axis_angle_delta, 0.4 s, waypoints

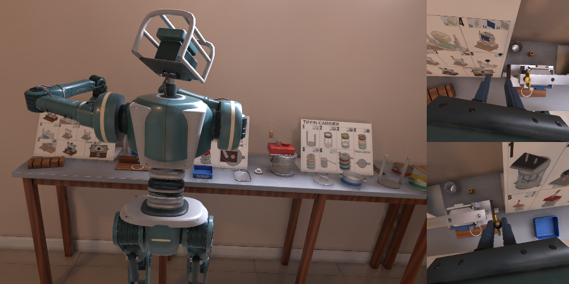R 479 68 222, 28 1 -96, 6 -100 1, 17. L 498 379 235, 34 -5 -94, -18 -98 -1, 30. Base. Camera -962 -107 690, 94 -5 -35, -2 -100 8

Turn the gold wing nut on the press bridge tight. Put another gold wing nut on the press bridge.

right position: 1.8 5.0 -1.2; rotation: 0.18 -0.09 -0.98 3.1; gripper: 0.9
left rotation: -0.98 0.09 -0.17 0.1
